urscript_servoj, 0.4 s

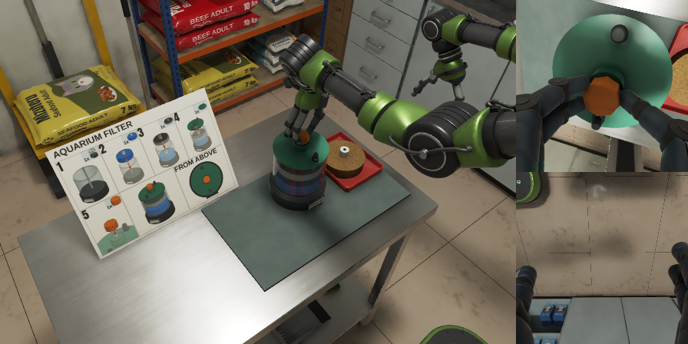R joints 9 41 36 -6 -116 -9, 606 -312 137, 0 0 -100, 100 0 0, 126, tips 0 -75 146, 12 74 147, -12 74 147. L joints -2 41 52 29 -90 94, 705 170 223, 0 18 -98, 3 -98 -18, 27, tips 0 24 145, 12 -20 147, -12 -21 146. Torso joints 845. Base. Camera 164 779 966, 51 -44 -74, -65 -76 0
servoj([0.1515, 0.7137, 0.6269, -0.1087, -2.0272, -0.1645]) # right
rq_move(0) # right
set_thumb([0.000, -0.075, 0.146]) # right
set_index([0.012, 0.074, 0.147]) # right
set_middle([-0.012, 0.074, 0.147]) # right
servoj([-0.0337, 0.7170, 0.9019, 0.5131, -1.5755, 1.6492]) # left
rq_move(199) # left
set_thumb([0.000, 0.024, 0.145]) # left
set_index([0.012, -0.020, 0.147]) # left
set_middle([-0.012, -0.021, 0.146]) # left
set_torso([0.845])
set_base([0.000, 0.000, 0.0000])

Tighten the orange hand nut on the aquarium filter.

servoj([0.1506, 0.7192, 0.6162, -0.1082, -2.0226, -0.1628]) # right
servoj([-0.0489, 0.8586, 0.6376, 0.3187, -1.9113, 0.6737]) # left
rq_move(229) # left
set_thumb([0.000, 0.010, 0.141]) # left
set_index([0.012, -0.011, 0.144]) # left
set_middle([-0.012, -0.013, 0.144]) # left
set_base([0.000, 0.000, 0.0004])
